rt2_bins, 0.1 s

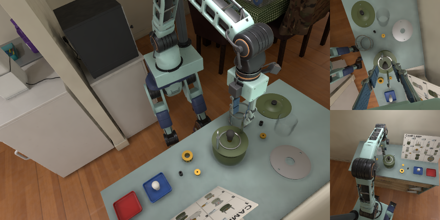R 542 89 1117, 1 0 -100, 98 18 1, 46. Base. Camera 878 -192 1706, -63 7 -77, 34 92 -20

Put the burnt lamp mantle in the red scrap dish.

0 128 121 118 128 128 128 170 128 128 128
